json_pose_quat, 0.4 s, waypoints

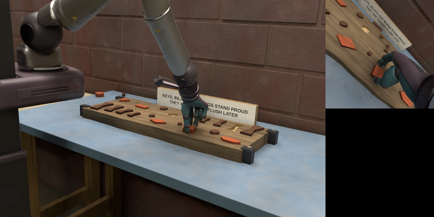R 485 -204 57, 0 0 -100, 93 37 0, 32, tips 14 22 124, 23 69 125, 6 69 125, -11 43 56, -22 42 51. Base. Camera -400 -976 444, 67 69 -27, 72 -69 3
{"arm": {"position": [0.485, -0.204, 0.057], "rotation": [0.000, 0.563, 0.826, 0.003], "gripper": 0.032, "thumb": [0.014, 0.022, 0.124], "index": [0.023, 0.069, 0.125], "middle": [0.006, 0.069, 0.125], "ring": [-0.011, 0.043, 0.056], "little": [-0.022, 0.042, 0.051]}, "base": [0.000, 0.000, 0.000]}

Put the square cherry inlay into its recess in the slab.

{"arm": {"position": [0.486, -0.203, 0.064], "rotation": [-0.001, 0.562, 0.827, 0.003], "gripper": 0.042, "thumb": [0.014, 0.016, 0.124], "index": [0.023, 0.075, 0.125], "middle": [0.006, 0.075, 0.125], "ring": [-0.011, 0.042, 0.057]}}
